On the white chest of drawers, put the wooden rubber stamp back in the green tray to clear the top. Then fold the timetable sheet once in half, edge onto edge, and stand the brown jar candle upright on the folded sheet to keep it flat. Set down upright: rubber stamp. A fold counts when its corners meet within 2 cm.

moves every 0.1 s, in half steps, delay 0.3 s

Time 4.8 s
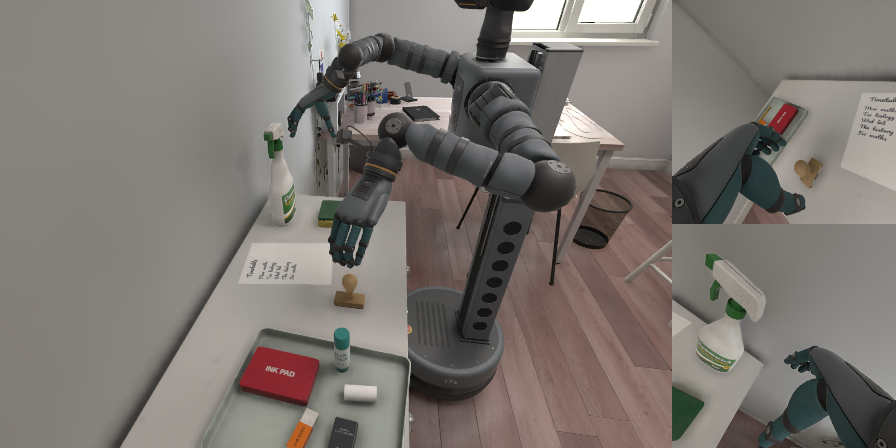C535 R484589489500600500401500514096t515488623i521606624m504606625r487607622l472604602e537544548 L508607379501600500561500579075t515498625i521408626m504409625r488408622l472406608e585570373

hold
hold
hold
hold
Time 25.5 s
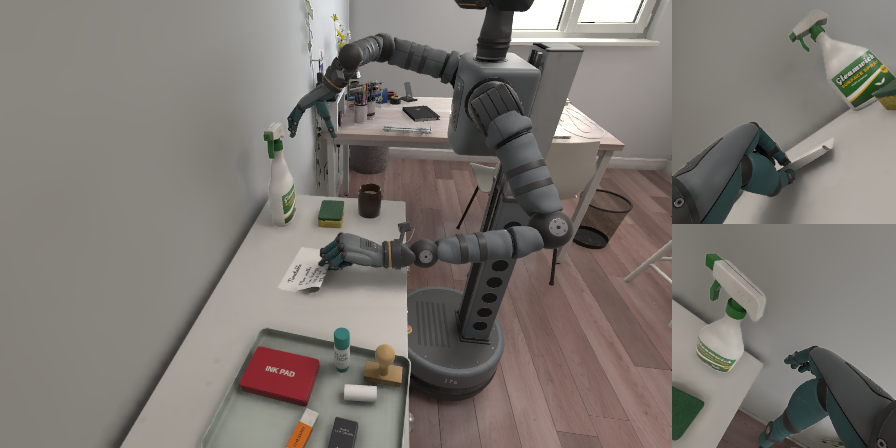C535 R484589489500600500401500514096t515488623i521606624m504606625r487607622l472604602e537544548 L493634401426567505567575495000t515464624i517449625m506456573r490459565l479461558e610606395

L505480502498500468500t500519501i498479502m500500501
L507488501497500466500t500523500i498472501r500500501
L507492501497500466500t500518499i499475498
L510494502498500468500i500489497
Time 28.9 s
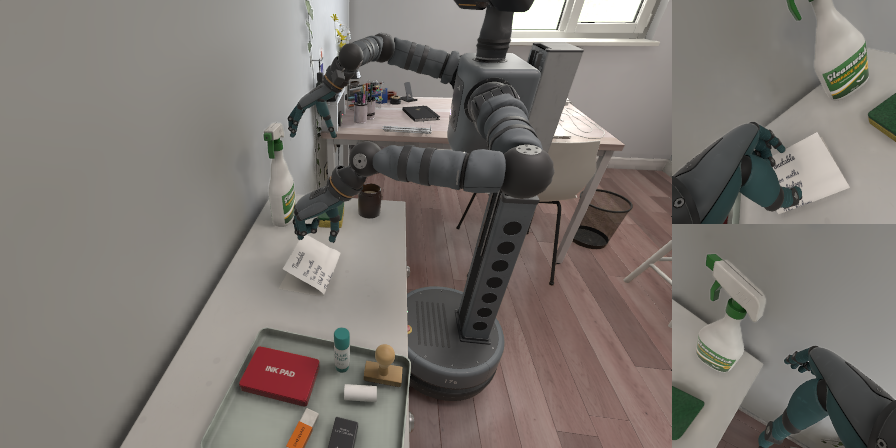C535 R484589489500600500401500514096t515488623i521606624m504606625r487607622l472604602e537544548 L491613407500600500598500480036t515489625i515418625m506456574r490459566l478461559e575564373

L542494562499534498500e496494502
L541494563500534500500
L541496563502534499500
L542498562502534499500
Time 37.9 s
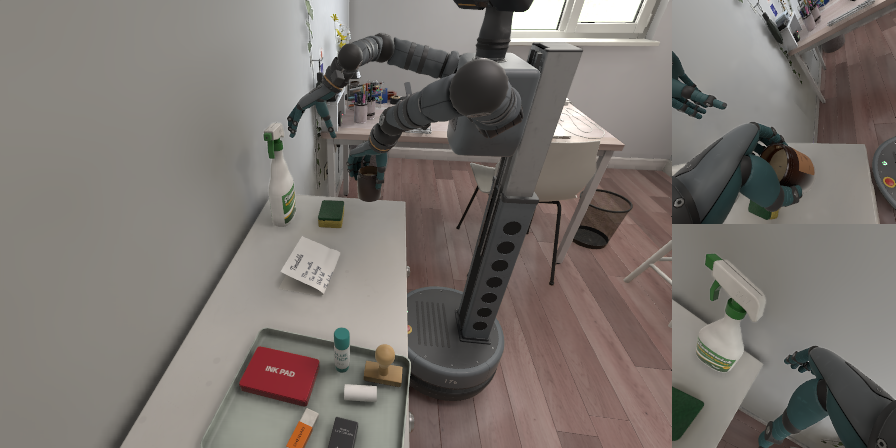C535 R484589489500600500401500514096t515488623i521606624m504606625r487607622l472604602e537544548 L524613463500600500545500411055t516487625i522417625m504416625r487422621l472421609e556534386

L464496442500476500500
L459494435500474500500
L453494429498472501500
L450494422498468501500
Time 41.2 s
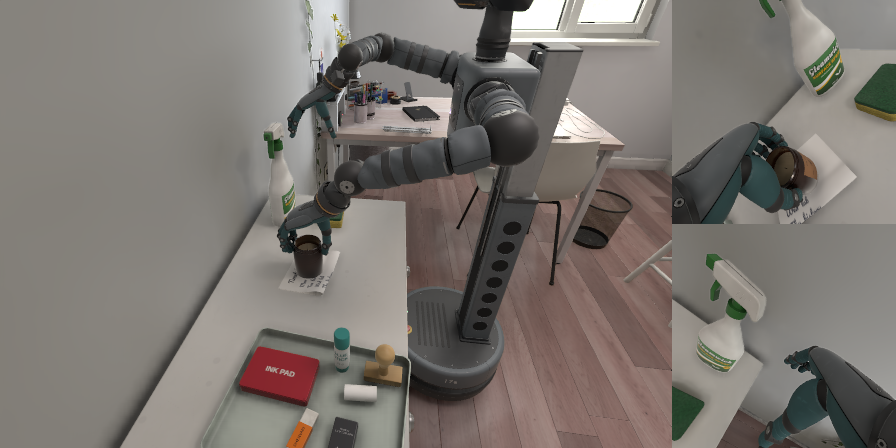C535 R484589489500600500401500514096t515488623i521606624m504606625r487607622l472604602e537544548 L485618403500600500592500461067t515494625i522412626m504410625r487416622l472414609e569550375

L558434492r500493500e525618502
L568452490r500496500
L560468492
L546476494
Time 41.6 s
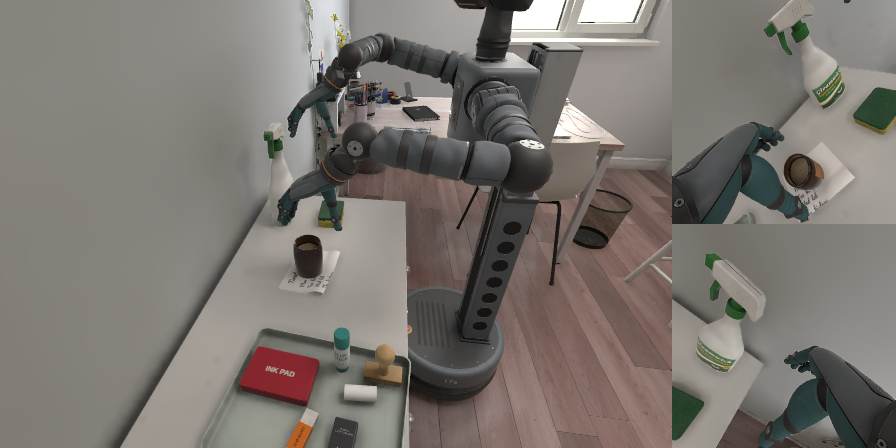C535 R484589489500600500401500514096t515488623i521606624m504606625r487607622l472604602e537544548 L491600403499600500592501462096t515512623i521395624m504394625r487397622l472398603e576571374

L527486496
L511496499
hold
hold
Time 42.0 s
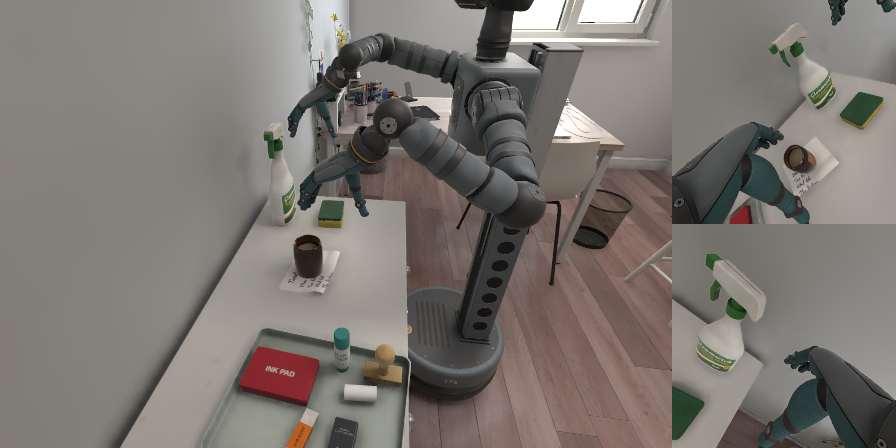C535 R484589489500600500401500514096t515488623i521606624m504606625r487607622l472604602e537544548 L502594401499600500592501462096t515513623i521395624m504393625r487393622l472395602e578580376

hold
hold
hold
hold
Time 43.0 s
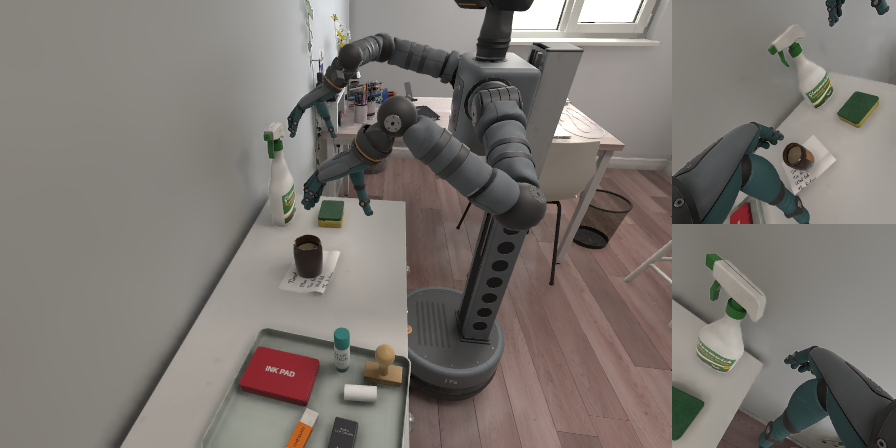C535 R484589489500600500401500514096t515488623i521606624m504606625r487607622l472604602e537544548 L503594401500600500592500461096t515513623i521395624m504393625r487393622l472395602e578580375

done
